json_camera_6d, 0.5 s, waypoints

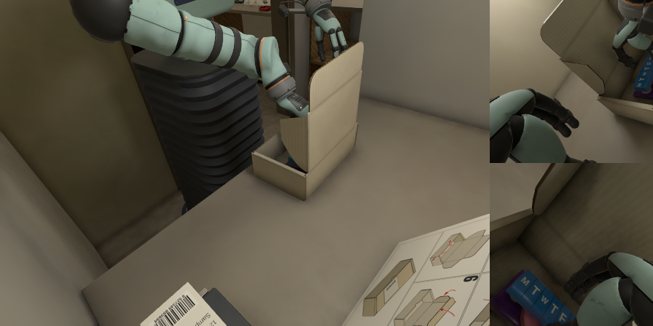R 137 -51 638, 13 76 64, 74 35 -57, 39, tips 13 14 105, 17 65 106, 4 64 105. L 213 -263 713, 19 85 50, -38 -41 83, 40, tips 13 -13 105, 18 -66 105, 3 -65 105. Base. Camera 1286, -12 -76 -63
{"right": {"position": [0.137, -0.051, 0.638], "rotation": [0.658, -0.544, 0.521, 0.742, 0.352, -0.570], "gripper": 0.039, "thumb": [0.013, 0.014, 0.105], "index": [0.017, 0.065, 0.106], "middle": [0.004, 0.064, 0.105]}, "left": {"position": [0.213, -0.263, 0.713], "rotation": [-0.906, 0.346, -0.242, -0.377, -0.405, 0.833], "gripper": 0.040, "thumb": [0.013, -0.013, 0.105], "index": [0.018, -0.066, 0.105], "middle": [0.003, -0.065, 0.105]}, "base": [0.000, 0.000, 0.000]}

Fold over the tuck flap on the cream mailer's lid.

{"right": {"position": [0.111, -0.095, 0.626], "rotation": [0.658, -0.543, 0.522, 0.743, 0.355, -0.568], "gripper": 0.039, "thumb": [0.013, 0.013, 0.105], "index": [0.017, 0.065, 0.106], "middle": [0.004, 0.064, 0.106]}, "left": {"position": [0.213, -0.263, 0.714], "rotation": [-0.906, 0.346, -0.242, -0.377, -0.405, 0.833], "gripper": 0.040, "thumb": [0.013, -0.013, 0.105], "index": [0.018, -0.066, 0.105], "middle": [0.003, -0.065, 0.105]}, "base": [0.000, 0.000, 0.000]}
